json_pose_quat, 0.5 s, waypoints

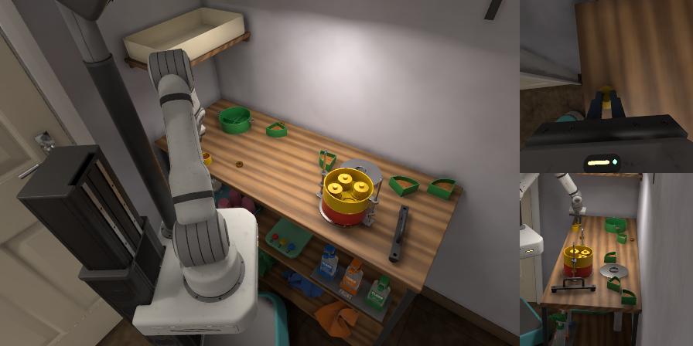R -126 605 25, -32 26 -91, 64 77 0, 14. Base. Camera 236 -379 810, -5 72 -70, 100 0 -7
{"arm": {"position": [-0.126, 0.605, 0.025], "rotation": [0.196, -0.331, -0.920, -0.069], "gripper": 0.014}, "base": [0.000, 0.000, 0.000]}

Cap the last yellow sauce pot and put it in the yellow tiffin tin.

{"arm": {"position": [-0.115, 0.594, 0.050], "gripper": 0.000}}
